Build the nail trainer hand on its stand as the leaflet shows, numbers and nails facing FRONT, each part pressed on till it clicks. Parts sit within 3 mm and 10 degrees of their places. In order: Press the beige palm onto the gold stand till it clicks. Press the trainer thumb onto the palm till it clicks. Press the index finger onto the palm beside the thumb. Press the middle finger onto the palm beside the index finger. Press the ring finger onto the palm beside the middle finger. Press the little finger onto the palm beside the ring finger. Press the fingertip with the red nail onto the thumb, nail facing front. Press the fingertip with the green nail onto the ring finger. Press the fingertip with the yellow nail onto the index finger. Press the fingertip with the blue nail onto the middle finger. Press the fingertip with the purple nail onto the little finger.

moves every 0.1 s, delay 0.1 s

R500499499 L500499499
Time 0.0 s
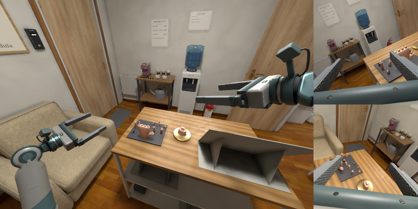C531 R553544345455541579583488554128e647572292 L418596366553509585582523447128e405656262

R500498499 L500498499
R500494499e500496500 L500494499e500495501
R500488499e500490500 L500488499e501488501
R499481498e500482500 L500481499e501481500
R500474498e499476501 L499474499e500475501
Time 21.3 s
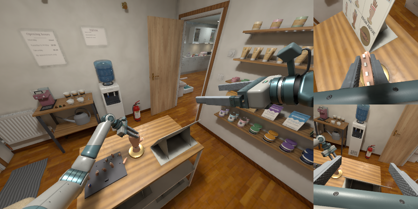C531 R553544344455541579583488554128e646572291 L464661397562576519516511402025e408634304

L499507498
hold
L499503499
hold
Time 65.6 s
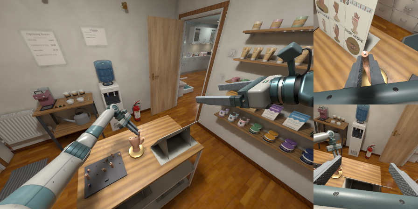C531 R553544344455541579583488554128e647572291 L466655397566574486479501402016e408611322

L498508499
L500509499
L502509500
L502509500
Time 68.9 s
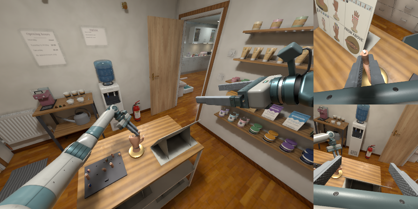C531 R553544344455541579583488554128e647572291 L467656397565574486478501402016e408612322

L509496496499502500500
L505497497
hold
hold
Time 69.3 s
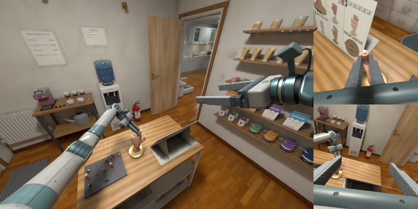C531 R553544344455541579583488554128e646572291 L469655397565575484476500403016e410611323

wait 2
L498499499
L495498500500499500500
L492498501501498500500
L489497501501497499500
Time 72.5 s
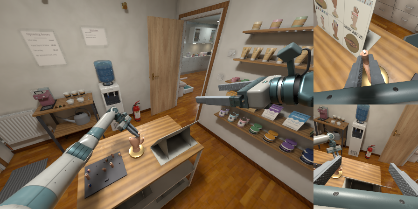C531 R553544344455541579583488554128e646572291 L466661398566574486479501402016e409613323

L499510498
L499514498
L498517498
L498517498
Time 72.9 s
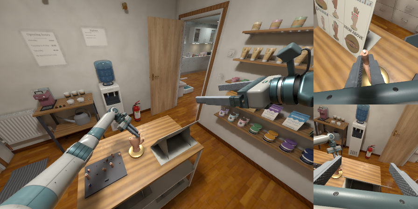C531 R553544345455541579583488554128e646572292 L466662399567573486479501402016e410613323

L499515498
L499510498
L499504498
L499503498
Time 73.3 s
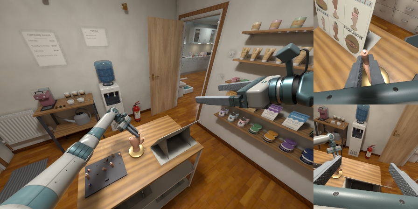C531 R553544345455541579583488554128e646572292 L466662399568572486479501402016e410613324

hold
hold
hold
hold
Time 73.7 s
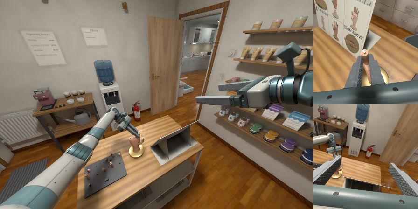C531 R553544345455541579583488554128e646572291 L466661398567573486479501402016e410613322

hold
L499502499
L499500499
L499499499
L499498499
L499497499
hold
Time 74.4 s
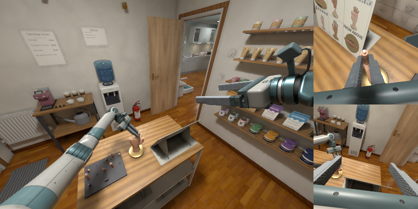C531 R553544344455541579583488554128e646572291 L466661398566573486479501402016e410613322

hold
L499498498501500500511
hold
L499499498
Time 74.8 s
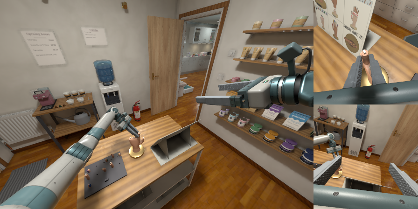C531 R553544344455541579583488554128e646572291 L466661398566574486479501402027e409613322

hold
L499498499
L496490499
L490481498
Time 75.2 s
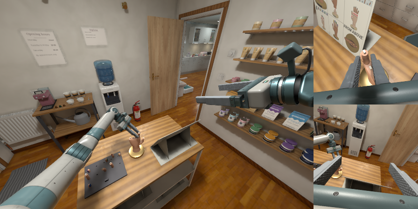C531 R553544344455541579583488554128e646572291 L466661398566574487479501402027e409613322

L477473492e480491498
L464471484500499500500
L451479474500496501500
L443491465500492501500
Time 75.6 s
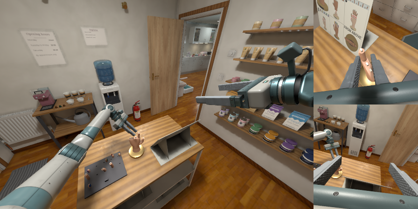C531 R553544344455541579583488554128e646572291 L458653395566574487480502402027e403612320

L439504460500488502500
L439513458500485502500
L440519457500484503500
L441523457500483503506
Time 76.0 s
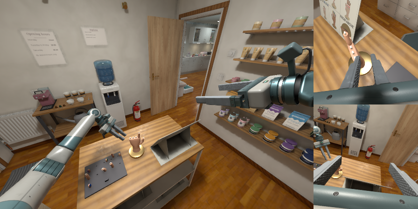C531 R553544344455541579583488554128e647572291 L440655384565576497493502400027e386617306

L442526457500483503500
L443527456500482503500
L443529456500482503500
L444529456500482504500
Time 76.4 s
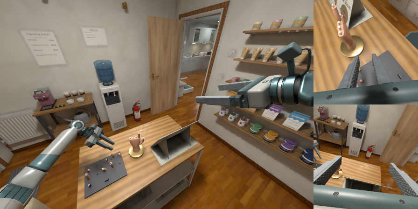C531 R553544344455541579583488554128e647572291 L421663371562578509512502401033e370622284

L444530457500482504500
L444530457500482504500
L444531457500482503500
L444531457500483503500
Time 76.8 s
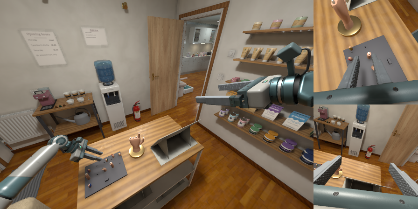C531 R553544345455541579583488554128e647572291 L403673358555581521532503405033e358621261

L444530457499484503500
L446529458499486503500
L454524464
L465517472499495502500
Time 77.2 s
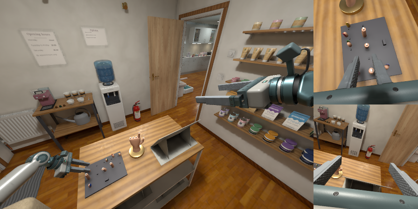C531 R553544345455541579583488554128e647572292 L386683345549582530547504412033e352617242

L479509484500498501500
L490504492
hold
hold
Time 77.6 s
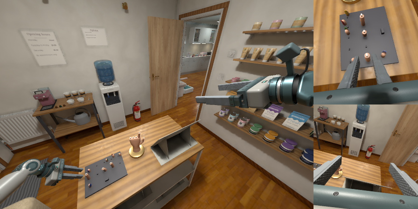C531 R553544345455541579583488554128e647572292 L379686340547583531550504413033e351616235

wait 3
L501499499
hold
L502499500
hold
hold
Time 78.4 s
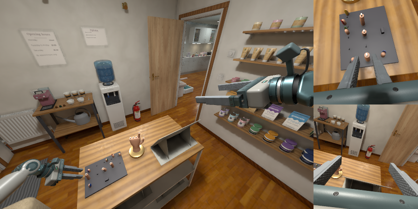C531 R553544345455541579583488554128e647572292 L379686340547583531550504413033e351616235

hold
hold
L502505499
L504513500
L507526502
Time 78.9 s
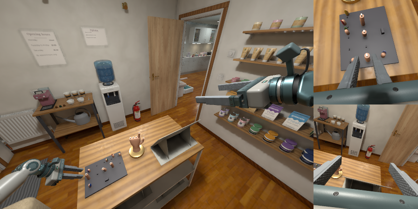C531 R553544345455541579583488554128e647572292 L379687340547583531550504413033e351616235

L510535504
L510537505
L510532505
L507522503
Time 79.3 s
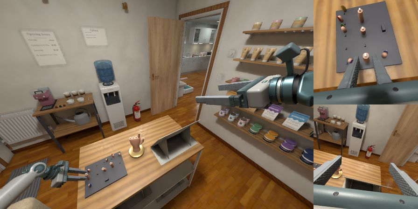C531 R553544345455541579583488554128e647572292 L381696341547583531550504413033e355622237

L504513501
L503506500
hold
hold
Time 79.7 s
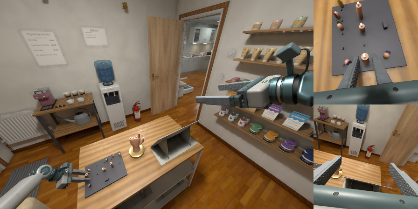C531 R553544345455541579583488554128e647572292 L383702342547583531550504413033e358625239

hold
L500499499500500500466
hold
L500499499
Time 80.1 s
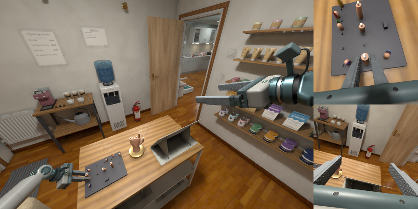C531 R553544345455541579583488554128e647572292 L383703342547583531550504413017e358626239

hold
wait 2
L501491500
L504482502
L516470509
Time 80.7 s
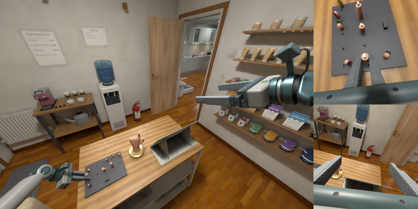C531 R553544345455541579583488554128e647572292 L383702342547583531550504413017e358626239

L530463517500502500500
L542460526500504500500
L549460530500506500500
L553461532500508500500
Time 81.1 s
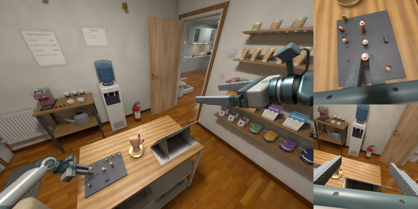C531 R553544345455541579583488554128e647572292 L392691348547583530548504412017e356623242

L555462533500509499500
L555463533500509499500
L556464533501509499500
L556465533501508500500
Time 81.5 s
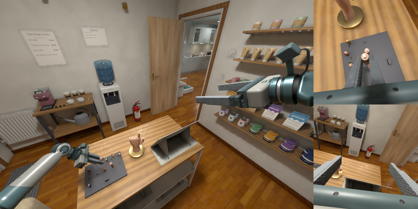C531 R553544345455541579583488554128e647572292 L409680358550583525540504408017e359624256

L556466534501508500500
L557467535500508500500
L557468535500509499500
L558469535500508499500
